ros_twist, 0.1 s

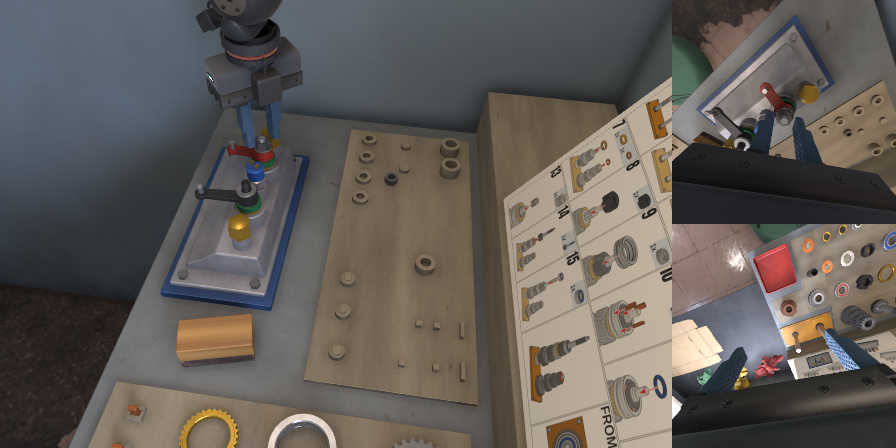R 633 -105 400, 0 0 -100, 0 100 0, 110. L 438 772 135, 0 0 -100, 69 72 0, 27. Base. Camera 673 251 601, -15 63 -76, 97 26 2

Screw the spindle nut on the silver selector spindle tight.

right_twist: {linear: {x: 0.000, y: 0.000, z: 0.000}, angular: {x: 0.00, y: 0.00, z: 0.00}}
right_gripper: {position: 0.110}
left_twist: {linear: {x: 0.000, y: 0.000, z: 0.000}, angular: {x: 0.00, y: 0.01, z: 1.80}}
left_gripper: {position: 0.027}
cmd_vel: {linear: {x: 0.000, y: 0.000}, angular: {z: 0.00}}
